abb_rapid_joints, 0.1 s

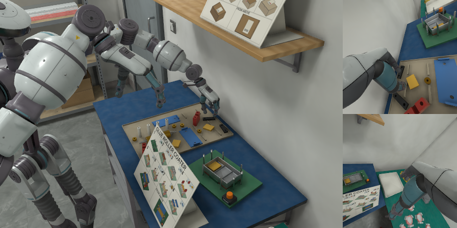R joints 105 38 -59 109 70 -106 61, 637 -106 645, 0 0 -100, 100 0 0, 119, tips 21 -14 152, 30 130 154, 6 130 155. L joints 92 77 -112 81 108 -26 -21, 645 638 111, 0 0 -100, -97 23 0, 22, tips 22 -28 153, 22 -87 155, 9 -54 92. Torso joints 560. Base. Camera 1058 -808 1118, -34 76 -56, 92 38 -6
T_ROB_R: MoveAbsJ [105.3,38.4,-59.5,108.7,70.4,-106.4,61.2], vmax, fine, tool0;
T_ROB_R: g_MoveTo 119.0;
T_ROB_R: Set_thumb [21.3,-13.6,151.9];
T_ROB_R: Set_index [30.0,129.6,153.6];
T_ROB_R: Set_middle [5.7,130.3,154.5];
T_ROB_L: MoveAbsJ [91.9,77.2,-111.8,80.9,107.5,-25.5,-20.8], vmax, fine, tool0;
T_ROB_L: g_MoveTo 21.9;
T_ROB_L: Set_thumb [21.8,-28.2,153.2];
T_ROB_L: Set_index [22.2,-87.1,154.8];
T_ROB_L: Set_middle [8.9,-54.0,92.5];
Set_torso [559.8];
Set_base [0.0,0.0,0.0];

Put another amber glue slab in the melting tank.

T_ROB_R: MoveAbsJ [105.3,38.5,-59.5,108.7,70.5,-106.4,61.3], vmax, fine, tool0;
T_ROB_L: MoveAbsJ [91.4,77.2,-111.8,80.7,107.4,-25.1,-21.1], vmax, fine, tool0;
T_ROB_L: g_MoveTo 21.8;
T_ROB_L: Set_thumb [22.0,-28.3,153.3];
T_ROB_L: Set_index [21.9,-87.3,154.8];
T_ROB_L: Set_middle [8.9,-54.0,92.7];
Set_base [0.1,-0.1,0.0];
